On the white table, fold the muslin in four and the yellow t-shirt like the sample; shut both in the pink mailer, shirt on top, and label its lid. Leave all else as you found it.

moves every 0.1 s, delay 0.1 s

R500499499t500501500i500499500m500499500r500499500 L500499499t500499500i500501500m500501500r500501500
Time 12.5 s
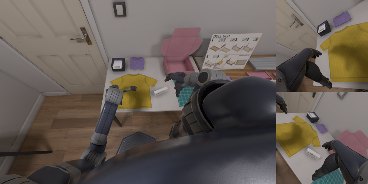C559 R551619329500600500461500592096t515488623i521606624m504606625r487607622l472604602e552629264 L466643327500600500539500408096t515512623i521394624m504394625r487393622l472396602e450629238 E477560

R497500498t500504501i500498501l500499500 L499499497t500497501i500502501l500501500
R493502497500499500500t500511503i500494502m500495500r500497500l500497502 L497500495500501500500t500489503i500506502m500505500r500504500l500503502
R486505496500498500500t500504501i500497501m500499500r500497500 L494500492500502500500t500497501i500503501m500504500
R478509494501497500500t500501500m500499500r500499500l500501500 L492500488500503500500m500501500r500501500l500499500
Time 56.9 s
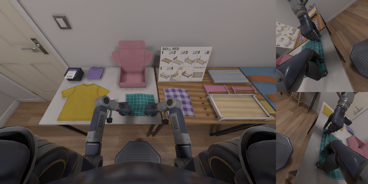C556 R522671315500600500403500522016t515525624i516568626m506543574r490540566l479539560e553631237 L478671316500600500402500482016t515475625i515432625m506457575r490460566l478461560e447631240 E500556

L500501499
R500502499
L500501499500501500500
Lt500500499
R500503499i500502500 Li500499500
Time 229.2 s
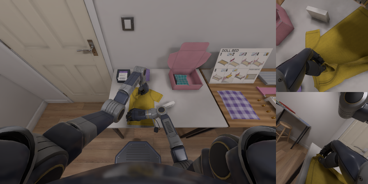C556 R485667304441581500419441501000t515542623i521558626m504556625r488554621l473556609e551630234 L504667360453588500412453501000t516459624i521444626m504446625r487446621l472445609e470606295 E500556

Rt500491501l500505500 L500499499t499508501l500494500
R501499499t500493500i500504500m500505500r500505500l500505500 L500498499t500506500i500495500m500495500r500495500l500493500
Rt500497500m500502500l500504500 Li500497500l500495500
R501499500500500499500t500498500i500504500m500503500r500504500l500504500 L500498499500501499500t500503500i500496500m500497500r500496500l500496500
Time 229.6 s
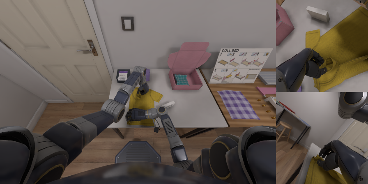C556 R485666304441581500419441501014t515532624i521560625m504561625r488561621l472563609e551630233 L504667360453588500412453501013t515467624i521439626m504439625r487439621l473437609e470606295 E500556

R501499500500500497500l500503500 L501497499500501498500m500498500
R502499499500500496500t500497500i500503500m500504500r500504500l500504500 L501497499500500497500t500503500i500497500m500497500r500497500l500497500
R503499498500500494500 L501497499500500496500
R504499499500500493500t500496500i500503500m500503500r500503500l500503500 L501497499500500496500t500504500i500497500m500496500r500497500l500496500
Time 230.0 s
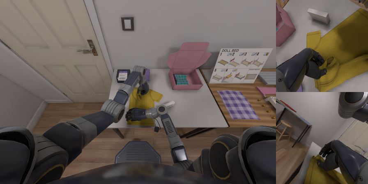C556 R486666304445584500416445501020t515530624i521564625m504565625r488565621l472567609e551630233 L505666360456590501410456501020t515470624i521436626m504436625r487435621l473433609e470607295 E500556

R504499499500500493500m500502500 L502497499500499496500
R505499499500500493500t500497500i500503500m500503500r500503500l500503500 L502497499500500496500t500503500i500497500m500497500r500497500l500497500
R505500499500499493500 L503497499500500495500
R506500499500499493500t500498500i500502500m500502500l500502500 L504498499500500495500t500502500i500498500m500498500r500498500l500498500
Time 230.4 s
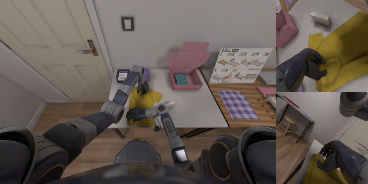C556 R489666304455589500411455501027t515526624i521567625m504568625r488568621l472570609e551630233 L506665360462592501408462501027t515474624i521432626m504432625r487432621l473430609e469608295 E500556

R507500499500500492500 L506499499500500495500m500499500
R509500499500500492500i500502500m500501500r500501500l500501500 L508498499500500495500t500502500i500499500m500499500r500499500
R509500499500500492500t500499500i500501500 L509498499500500495500l500499500
R509500500500500491500t500498500i500501500m500501500r500501500l500501500 L508498499501500496500i500499500m500499500r500499500l500499500
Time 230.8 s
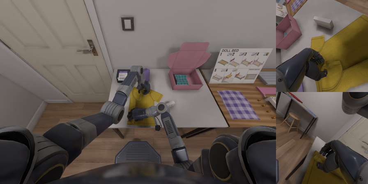C556 R492667303465594499406465500030t515525624i521569625m504569625r488570621l472572609e551630233 L509665360469595500405469501030t515476624i521431626m504431625r487430621l472428609e469608294 E500556

R509500500500500491500 L506498499500500495500
R509499499500500493500i500501500m500501500r500501500l500502500 L504497498500499495500t500501500i500499500m500499500r500499500l500499500
R508497499500500495500l500501500 L502494498500498495500i500499500m500499500r500499500
R507494499500500495500t500499500i500501500m500501500r500502500l500501500 L502490496500497495500t500502500i500499500m500499500r500498500l500498500
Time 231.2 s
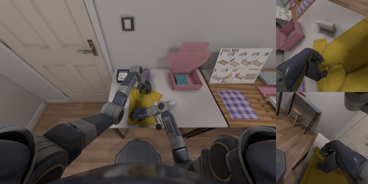C556 R497667304476597499403476501032t515523624i521570625m504570625r488571621l472573609e551630234 L512664360475597500403475500032t515477624i521430626m504430625r487429621l472427609e469609293 E500556

R507490500501500495500m500501500r500501500 L500487494500496495500i500499500m500499500r500499500l500499500
R507488500500500496500i500501500m500501500r500501500l500501500 L500485492500496495500i500499500m500499500r500499500l500499500
R507487501500500496500t501499500m500501500 L500484491500497496500i500499500m500499500l500499500
R508486502500500496500t501498500i500502500m500501500r500501500l500502500 L499483490501496496500t501501500i500499500m500499500r500499500
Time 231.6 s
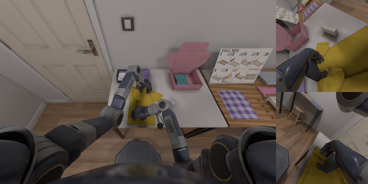C556 R500663304483598499402483501034t514522624i521571625m504572625r488572621l472574609e552630235 L513658357483599499402483495035t514478624i521429626m504428625r487428621l472426609e468612290 E500556

R510485502500501496500i500501500m500501500 L496483488501492495500i500499500m500499500l500499500
R513484505500503496500i500501500m500501500r500501500 L490482484501489495500t500502500i500499500m500499500r500499500l500499500
R514483508500503497500m500501500r500501500 L482481479501488495500t500501500m500499500r500499500
R515482511500503497500t500499500i500501500m500501500r500501500l500501500 L475481476501487494500t500501500i500499500m500499500r500499500l500499500
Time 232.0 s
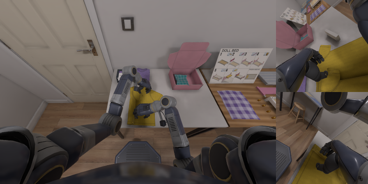C556 R506656306489599500401489503037t515521624i521573625m504573625r487573621l472575609e552631237 L510650352490600500402490482037t515479624i521427626m504427625r487427621l472425609e466618283 E500556

R517481513500503496500m500501500r500501500 L470481473501486494500t500501500m500499500r500499500l500499500
R518482514499504496500t500499500i500501500m500501500r500501500 L468484471500487495500i500499500m500499500r500499500l500499500
R518484514499504497500 L469488471500489496500l500499500
R519486513500505497500 L469492471500491498500
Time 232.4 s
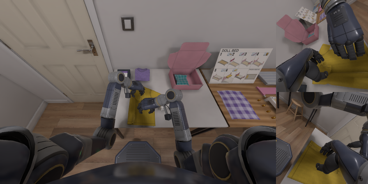C556 R514648312493600500401494509039t515520624i521574625m504574625r487574621l472576609e555631245 L498643340499600500407499463039t515480624i521426626m504426625r487426621l472424609e459626269 E500556

R519487512500506497500 L468494469500494500500
R518488512500506498500 L468496469499496500500
R518490512500506498500 L469497469499497500500
R516492510499506498500 L471498472
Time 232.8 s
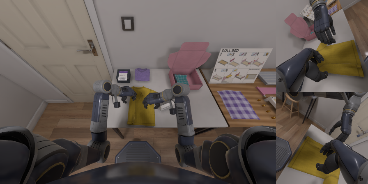C556 R522643318497600500402497517039t515520624i521574625m504574625r487575621l472576609e557631251 L484640327501600501411501454039t515480624i521426626m504426625r487425621l472423609e453630256 E500556

R514493509499505499500 L475498475500498501500
R512495507500504499500 L479499478
R510496505500503499500 L483500482499499500500
R507497504500502499500 L487500487499499500500
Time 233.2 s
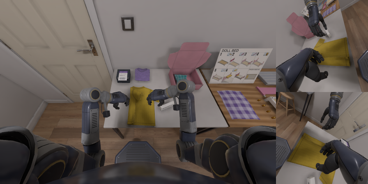C556 R528641322499600499403499524039t515520624i521574625m504574625r487575621l472576609e559630255 L474640317500600501412501452039t515480624i521426626m504426625r487425621l472423609e449631245 E500556

R505498503500502499500 L490500490
R503499501 L494500494
R501499500 L498499497
hold
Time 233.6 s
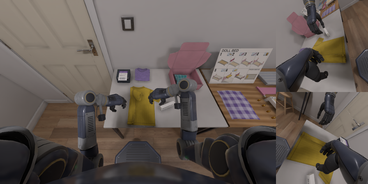C556 R530640323500600499404500526039t515520624i521574625m504574625r487575621l472576609e559630257 L470640314500600500413500451039t515480624i521426626m504426625r487425621l472423609e448631241 E500556

hold
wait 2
R501500500 L502500499
R502500503501499500500t500499500i500501500r500501500l500501500 L505500498500501500500
R504499506 L510501496500502500500
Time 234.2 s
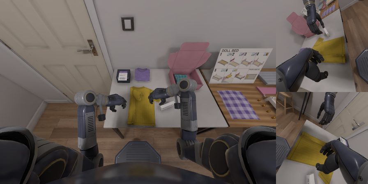C556 R530640323500600499404500526039t515520624i521574625m504574625r487575621l472576609e559630257 L470640314500600500413500451039t515480624i521426626m504426625r487425621l472423609e448631241 E500556

R506500509500499501500m500501500 L514501495500503500500
R508501513500498501500 L519502494500505500500
R510502515501498500500t500499500l501501500 L523503493500506500500m500501500r500501500l500501500
R510503516501498500500 L524504492500506500500
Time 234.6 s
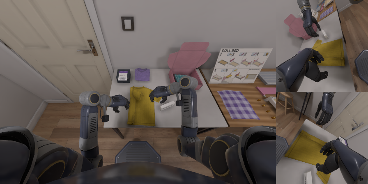C556 R533640328499600499403499524041t515519624i521575625m504575625r487575621l472577609e561629261 L476641312500600500410500456039t515480624i521426626m504426625r487425621l472423609e447631240 E500556

R509504516500497501500i500501500r500501500l500501500e510495514 L524505492501506500500t500499500i500501500
R509505516500497501500 L524505493501506499500
R509506516501498501500t500499500m500501500 L524505493500506499500
R508506515501498501500 L524506494500506500500
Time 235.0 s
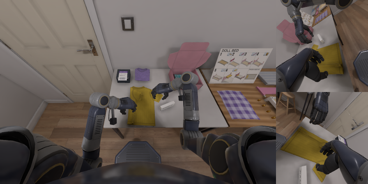C556 R537642335498600500402498520042t515518624i521576625m504575625r487576621l472578609e565627267 L487643309500600500407500464038t515480624i521427626m504427625r487426621l472424609e446631239 E500556

R508506515501497500500l500501500 L524507494500507500500i500501500r500501500l500501500
R507507514501497500500 L524507494500507500500t500499500m500501500
R506507514501497501500 L523508494500506500500i500501500
R506507514 L523508494500506499500
